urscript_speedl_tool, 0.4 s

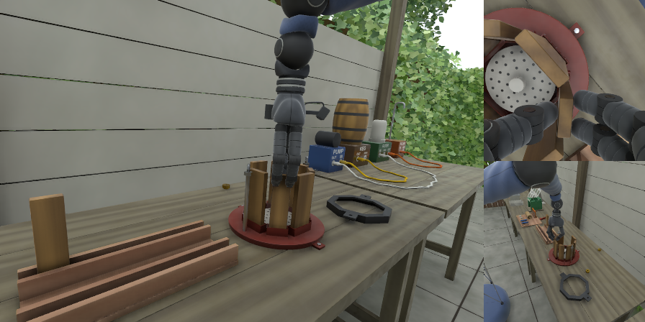R 99 142 549, 0 100 -2, -9 -2 -100, 13, tips 0 -18 177, 15 18 178, -15 17 179. Base. Camera 297, 1 20 98, 100 -6 0

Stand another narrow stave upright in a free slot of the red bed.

speedl(in_tool([-0.011, 0.018, -0.068, 0.00, 0.00, -0.04]), a=5)
rq_move(222)
set_thumb([0.000, -0.007, -0.002])
set_index([0.000, 0.002, -0.001])
set_middle([0.000, 0.005, -0.002])
set_base([0.000, 0.000, 0.000])
